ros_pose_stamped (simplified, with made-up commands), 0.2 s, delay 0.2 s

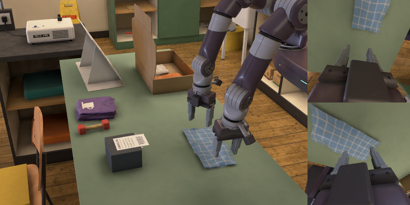R 474 -66 96, 0 -1 -100, 61 -79 1, 67. L 479 178 121, 1 -22 -98, -100 1 -1, 53. Base. Camera 926 1085 815, -20 -86 -47, -97 23 -1
right_pose: {position: {x: 0.4742, y: -0.0660, z: 0.0955}, orientation: {x: 0.947, y: 0.323, z: -0.002, w: 0.005}}
right_gripper: {position: 0.0671}
left_pose: {position: {x: 0.4791, y: 0.1775, z: 0.1206}, orientation: {x: 0.700, y: -0.706, z: 0.082, w: 0.074}}
left_gripper: {position: 0.0525}
base: {forward: 0.0000, left: 0.0000, turn_left: 0.000}

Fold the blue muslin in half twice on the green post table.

right_pose: {position: {x: 0.4626, y: -0.0473, z: 0.0958}, orientation: {x: 0.981, y: 0.194, z: -0.002, w: 0.004}}
right_gripper: {position: 0.0731}
left_pose: {position: {x: 0.4661, y: 0.1970, z: 0.1258}, orientation: {x: 0.697, y: -0.701, z: 0.108, w: 0.103}}
left_gripper: {position: 0.0605}
base: {forward: -0.0002, left: 0.0000, turn_left: 0.000}
